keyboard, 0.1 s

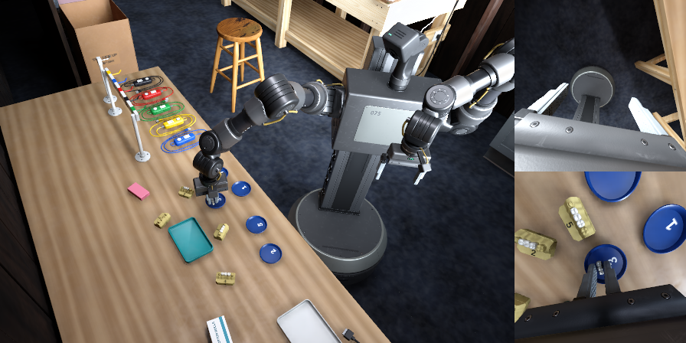R -98 1027 810, 3 100 9, 96 -6 26, 14. L 492 818 762, 0 100 0, -99 0 13, 110. Camera 1046, 4 73 68, 100 -6 0

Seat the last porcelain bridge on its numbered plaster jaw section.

R> r1 x8
